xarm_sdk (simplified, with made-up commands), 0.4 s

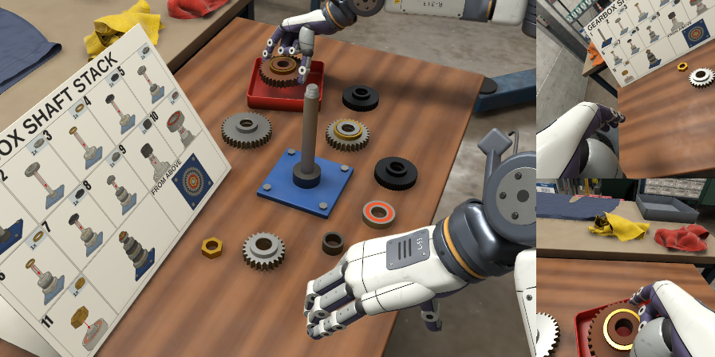R 728 -524 799, 30 40 -87, 80 -60 0, 60, tips 12 -4 125, 14 98 125, 6 45 63, -10 43 56, -22 41 51. L 544 120 928, 0 0 -100, -100 0 0, 96, tips 15 12 123, 21 -106 124, 4 -106 125, -13 -107 122, -28 -104 102. Base. Camera 600 469 1435, 11 -72 -69, -99 -16 0
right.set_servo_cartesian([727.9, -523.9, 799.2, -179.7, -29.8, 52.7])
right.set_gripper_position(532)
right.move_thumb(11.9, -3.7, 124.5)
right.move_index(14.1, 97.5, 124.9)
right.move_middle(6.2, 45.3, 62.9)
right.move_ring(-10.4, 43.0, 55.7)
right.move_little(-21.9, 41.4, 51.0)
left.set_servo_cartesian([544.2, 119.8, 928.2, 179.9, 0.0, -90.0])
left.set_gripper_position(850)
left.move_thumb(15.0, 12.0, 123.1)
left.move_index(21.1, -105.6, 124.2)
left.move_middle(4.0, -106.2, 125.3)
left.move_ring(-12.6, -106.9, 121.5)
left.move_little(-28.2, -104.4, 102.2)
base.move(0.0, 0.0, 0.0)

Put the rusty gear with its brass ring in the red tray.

right.set_servo_cartesian([726.1, -524.5, 775.5, -180.1, -30.2, 52.4])
right.set_gripper_position(398)
right.move_thumb(17.1, 42.7, 121.4)
right.move_index(18.2, 50.3, 120.3)
right.move_middle(6.3, 44.5, 63.6)
right.move_ring(-10.2, 42.5, 55.8)
right.move_little(-21.4, 41.4, 50.9)
left.set_servo_cartesian([542.9, 120.6, 929.0, 180.0, 0.0, -90.0])
